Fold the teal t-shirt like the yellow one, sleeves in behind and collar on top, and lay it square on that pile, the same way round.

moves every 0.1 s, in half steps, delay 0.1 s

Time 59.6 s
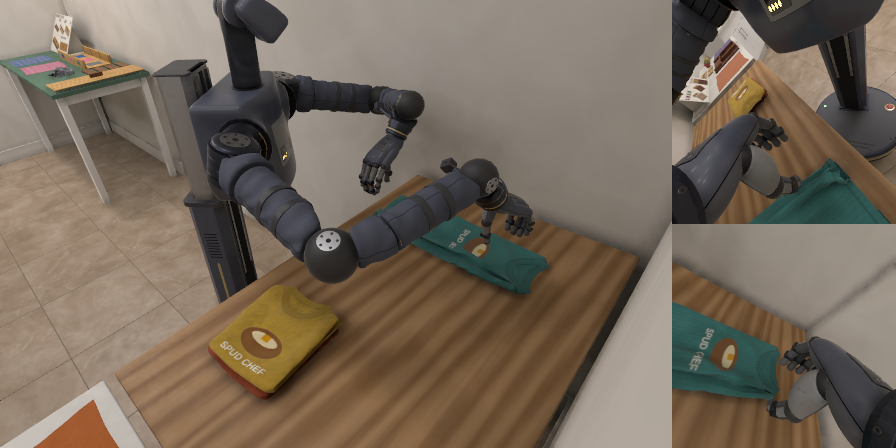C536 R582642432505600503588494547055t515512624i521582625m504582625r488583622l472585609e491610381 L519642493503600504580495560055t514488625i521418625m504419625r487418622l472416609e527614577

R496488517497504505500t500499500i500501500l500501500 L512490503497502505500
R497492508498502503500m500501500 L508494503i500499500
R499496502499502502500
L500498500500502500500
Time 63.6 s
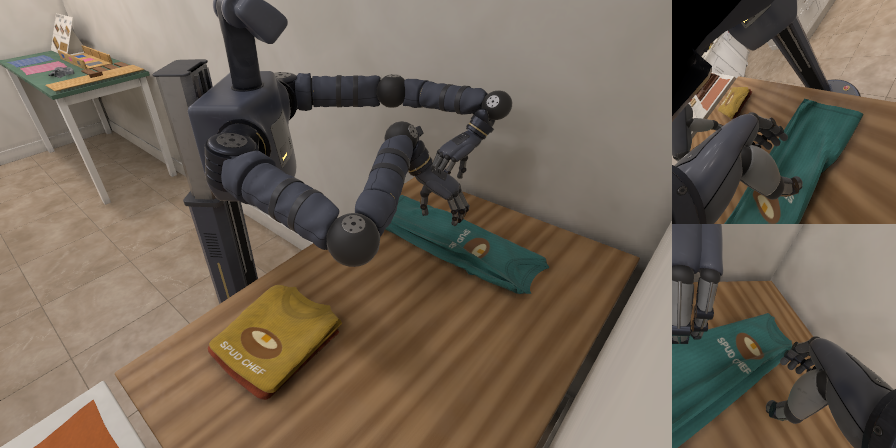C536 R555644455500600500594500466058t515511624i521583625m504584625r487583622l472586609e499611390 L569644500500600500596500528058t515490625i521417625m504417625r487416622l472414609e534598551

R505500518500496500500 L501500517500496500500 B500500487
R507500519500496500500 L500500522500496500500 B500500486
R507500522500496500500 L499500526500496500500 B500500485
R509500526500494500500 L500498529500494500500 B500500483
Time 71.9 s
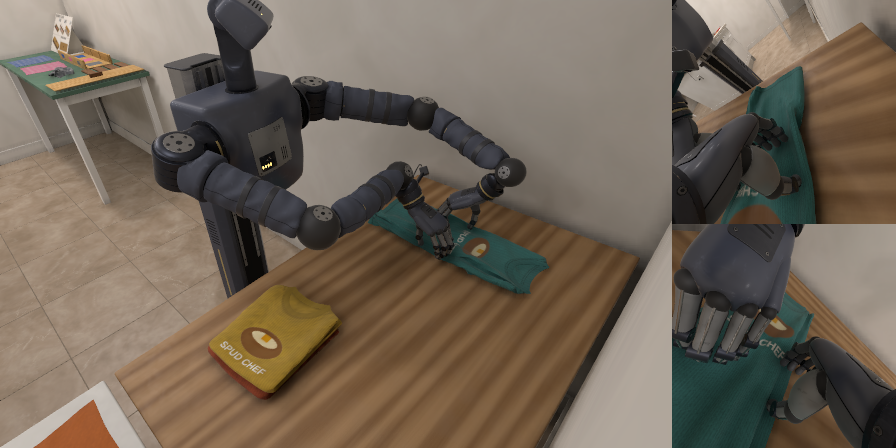C536 R554678465501600499577498437054t515512624i521581625m504581625r488582622l472584609e482625419 L577676488499600501591502459053t515487624i521419625m504419625r487418622l472416609e555611534

L500502500
L501504498
hold
L500502500
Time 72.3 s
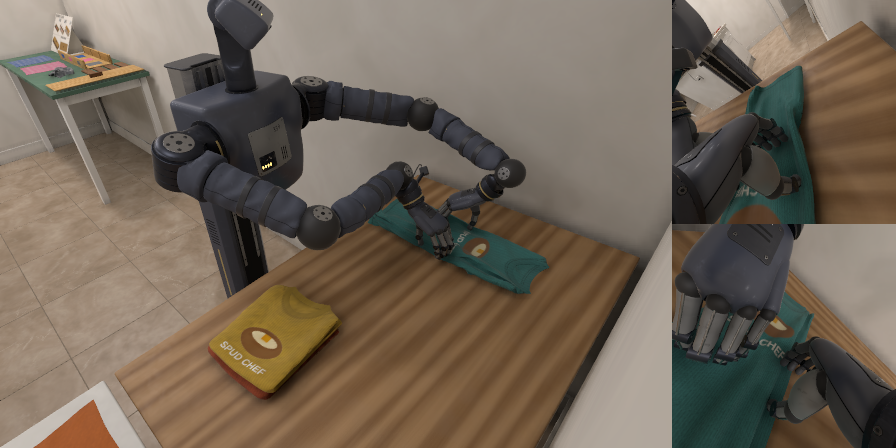C536 R554678465501600499577498437054t515512624i521581625m504581625r488582622l472584609e482625419 L577677488499600501591502459053t515487624i521419625m504419625r487418622l472416609e555611534

L502504501
R498506499t500500501i501501501 L503504502
L503504502
R498506496 L504502505
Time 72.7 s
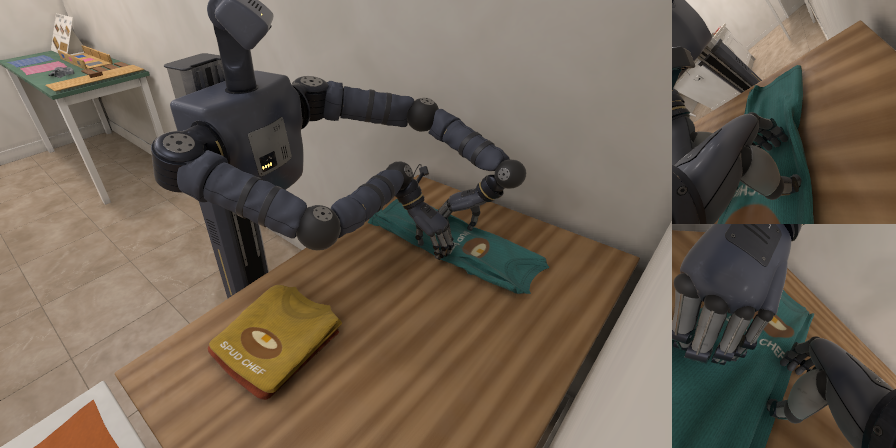C536 R554678465502600499577498437054t515513624i521581626m504581625r488582622l472584609e482625419 L577677488499600501591501459053t515487624i521419625m504419625r487418622l472416609e554611534

Rt500499500 L504504505
R498506496i500501500 L505504503
L505506503i500499500
R498506496i500501499 L505506503
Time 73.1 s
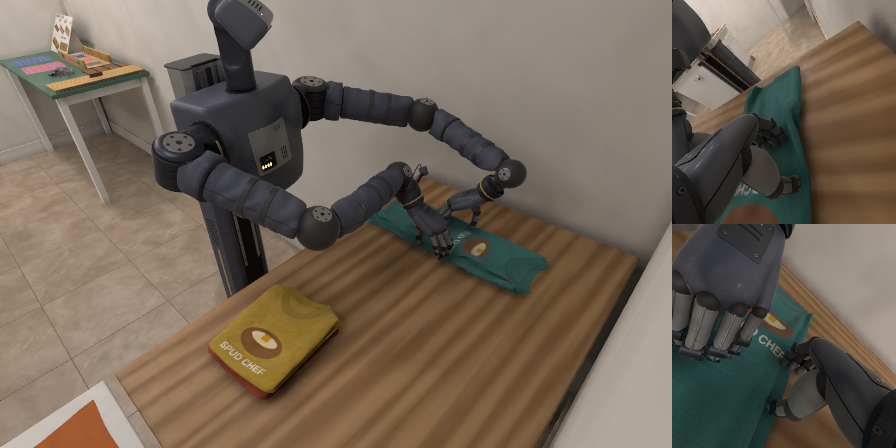C536 R554677464502600499577498437054t516513625i522581626m504581625r488582622l472584609e481625418 L578677489499600500591501459053t515487624i521419625m504419625r487418622l472416609e554611534

R498506496t499498500 L504506505t500501501
R498508496 L506506506
Ri499501500 L506506506
Ri499500500 Lt502501500m501499500
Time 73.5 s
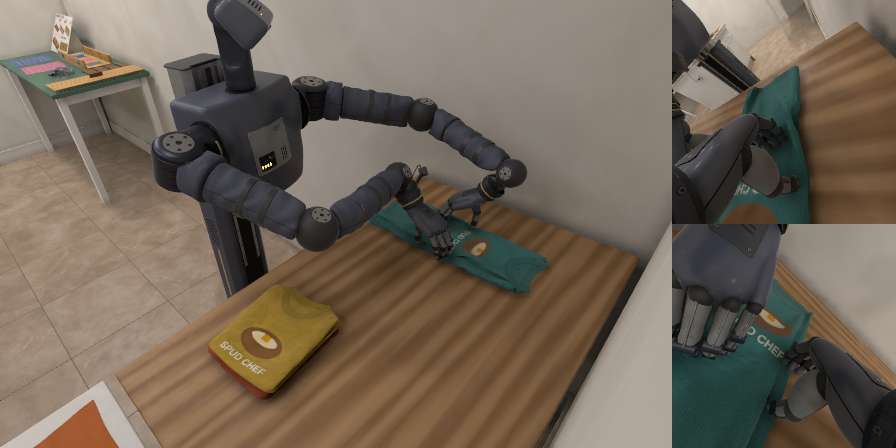C536 R554678464502600499577498437054t516512625i522582625m504581625r488582622l472584609e481625418 L579678490499600500591501459053t513487625i521418625m504419625r487418622l472416609e554611534

L503508502
Lt503502500
R498506499t498498499
Lt504502500
Li500501500
Rt498499500i499500501
Lt504502500
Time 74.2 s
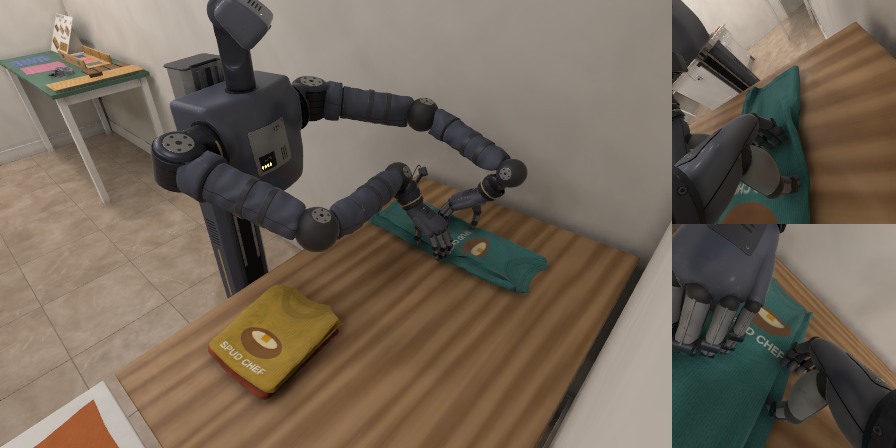C536 R553678464502600499577498437055t515512624i521582625m504581625r488582622l472584609e481625418 L579678490499600500591501459054t514488624i521418625m504418625r487418622l472416609e554611534

hold
Li500501501m500500501
Lt503501501
hold
Rt499499501
Lm500500499
hold
Ri500499499
Li501500499
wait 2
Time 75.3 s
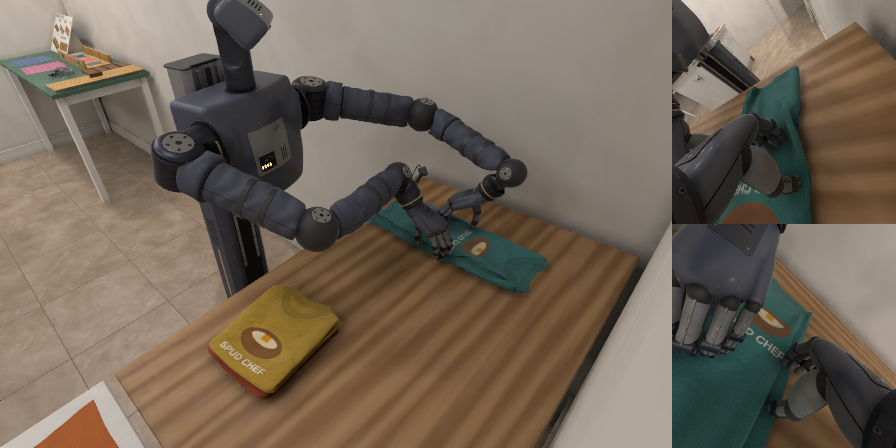C536 R553678464502600499577498437054t515512625i521581625m504581625r488582622l472584609e481625418 L579678490499600500591501459054t515488625i521419626m504419625r487418622l472416609e554611534

Lt502501500m500500501
Rt500505499i500497500m500499500r500494500l500494500 Lt501494499i500504500m500501500r500506500l500506500
Rt501521496i500489499m500495499 Lt501478496i499512499m500506499
Rt503535491i499481497m500490498 Lt503463490i499520497m500510498r500506500
R501508498t503534490i499481497m500489498r500496500l500496500 Lt503465490i499520496m500511498r500505500l500504500
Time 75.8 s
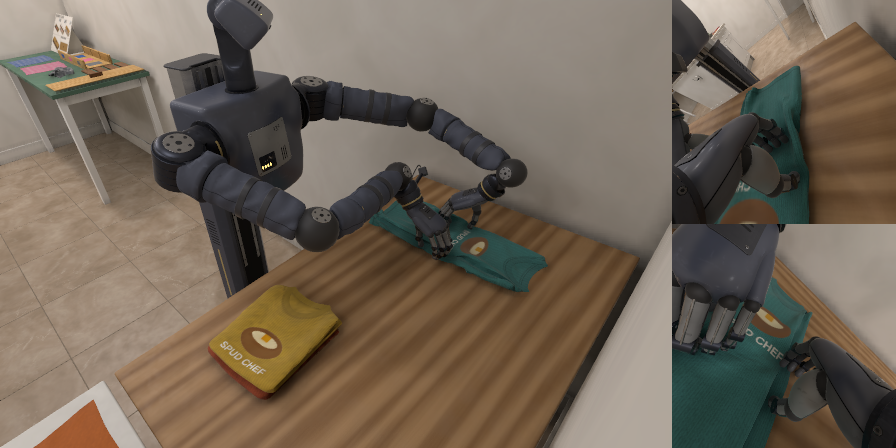C536 R553678464501600499577499437039t515523623i521576625m504578625r488577622l472578609e481625418 L579678490499600500591501459038t515477623i521425625m504422624r487423622l472422609e554611534

Rt502520494i500485498m500490499r500493500l500493500 Lt502480493i500515497m500510499r500508500l500507500
Rt500502501i500493500r500491500l500491500 Lt500499501i500506499r500509500l500509500
Rt499493504i500497500m500496501r500491500l500491500 L500504500t499506504i500503501m500504501r500508500l500508500
Rt499491504i500498500r500492500l500493500 L502506501t499508504r500507500l500507500
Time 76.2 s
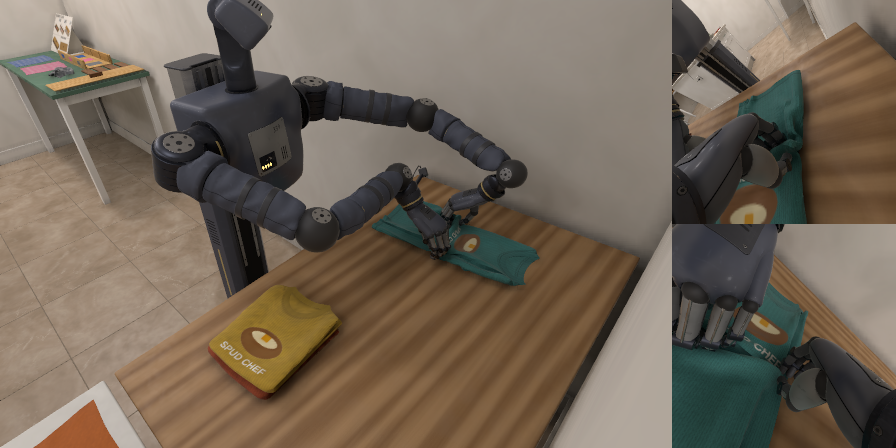C536 R554678463502600499577498437005t517545618i521562623m504567623r488569622l472570609e481625418 L579678490498600501591502459007t517456618i521436623m504433623r487431622l472430609e554612534

R499506502t499491504i500500501l500495500 L503506499t499508503i500501501m500501501
Rt499492503i500501501m500499501 Lt499507503m500501501r500505500l500504500
Rt500494502i500502501m500500501 Lt500506502i500499501m500500501r500502500l500501500
Rt500492502i500505501m500503501r500504500l500504500 Lt500508502i500496501m500497501r500497500l500496500
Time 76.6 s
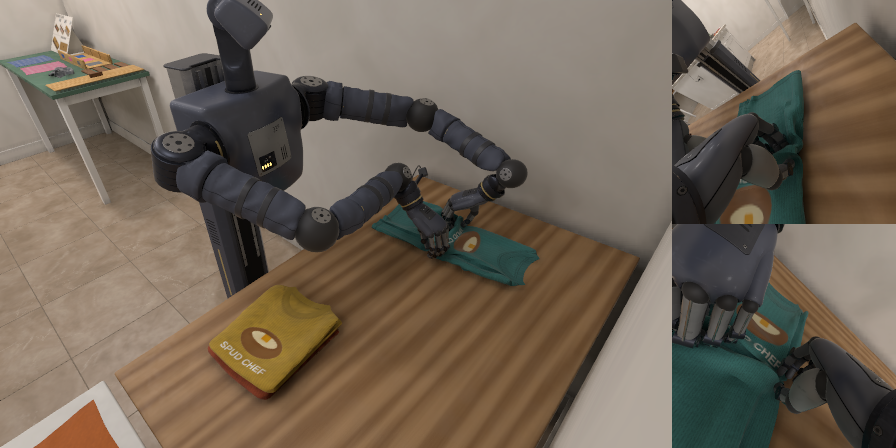C536 R554678464502600499577498437014t515535622i521562624m504566625r488562622l472564609e481625418 L579678490498600501591502459014t515465622i521437624m504435624r487437622l472436609e554612534

Rt500488501i500508501m500506500r500509500l500509500 L503508499t500512502i500492501m500494501r500491500l500491500
R500508500t499488501i500509501m500506500r500510500l501510500 Lt500513502i501491501m500493501r501491499l501490500
Rt499489501i500510501 Lt500512501i501490501m500494501
Rt500492501i501509501 Lt500511501i501492501m500495501
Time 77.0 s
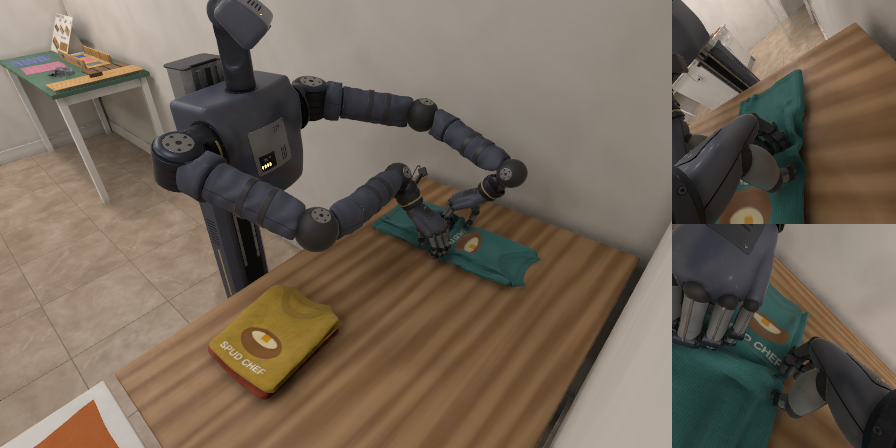C536 R553678464502600499577498437029t515525623i521567624m504571625r488571622l472573610e481625418 L579678490498600501591502459027t515473624i521432625m504430625r487429622l472427609e554612534

R500506500t500493501i501508501 L502506501t500510501i500493501r500499500
Lt500508501m500497501
Rt500505500i500500501m500499500r500495500l500495500 Lt500495500i500501500m500501500r500505500l500506500
Rt502522495i499490499m500495499 L501508498t502479496i500510498m500505499
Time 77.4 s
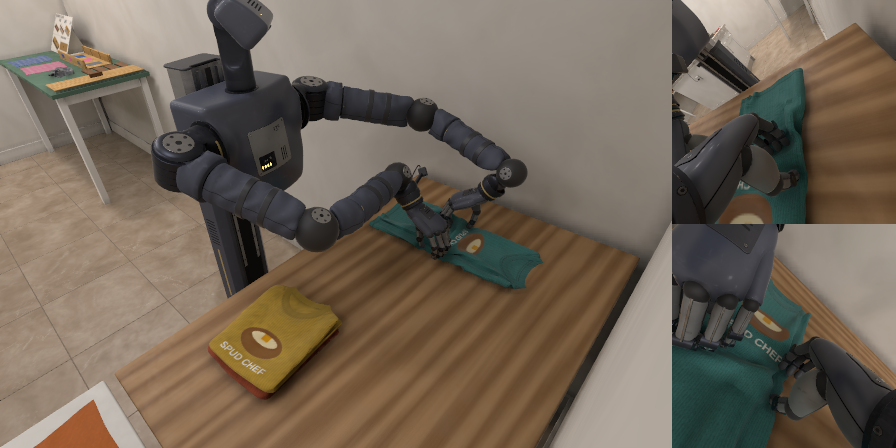C536 R553678464502600499577498437038t515520624i521573625m504572625r488573622l473575609e481625418 L579678490499600500591502459039t515480624i521427625m504427625r488428621l473425609e554611534

Rt504537488i499482496m500491498 Lt504465488i499518495m500510497
Rt505538484i499478494m500489497r500497499l500497500 Lt505462484i499521494m500511497r500502500l500502500
R500506500t503526487i500483494m500490497r500496500l500496500 Lt503473487i499517495m500510498r500503500l500503500
Rt501510496i500488497m500494499r500495500l500495500 Lt502484493i500513496r500504500l500504500
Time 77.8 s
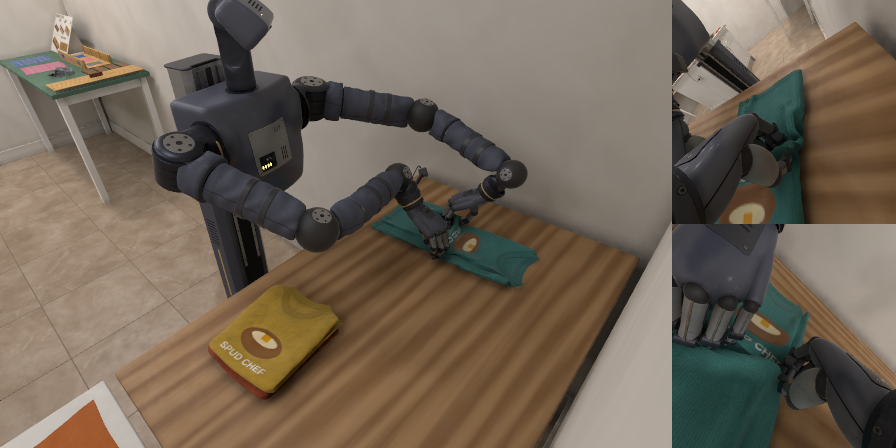C536 R554678464502600499577498437000t517550616i521562623m504562623r488567622l473569610e481625418 L579678490498600501591502459004t517455618i520437623m504436623r488433621l473431609e554612534

Rt502510496i499486496m500496500r500495500l500495500 Lt503479489i500517494m500508498r500505500l500505500
R500506500t501508497m500497500r500495500l500495500 Lt503480490i500517495r500505500l500505500
Rt503515492i499482493m501495499r500495500l500495500 L502506501t503477488i499519494m500508498
Rt503518490i499480492m501494498r500496500 Lt503476486i499520493m501508497r500503500l500503500
